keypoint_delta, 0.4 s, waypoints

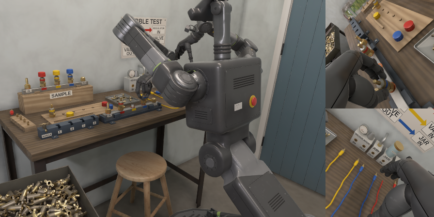R 126 245 1441, 0 100 0, -69 0 73, 96, tips 15 -12 123, 21 106 124, 4 106 125, -13 107 122, -28 104 102. L -69 401 1245, 0 100 0, 82 0 57, 15, tips 15 -31 124, 24 -61 125, 6 -60 125, -10 -43 56, -22 -42 51. Base. Camera 479, 2 35 94, 100 -6 0

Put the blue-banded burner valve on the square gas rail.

R499500500501499500501499500 L499501500493500479509500521t502484495i499507498m500507497r500500500l500500500 B500500500
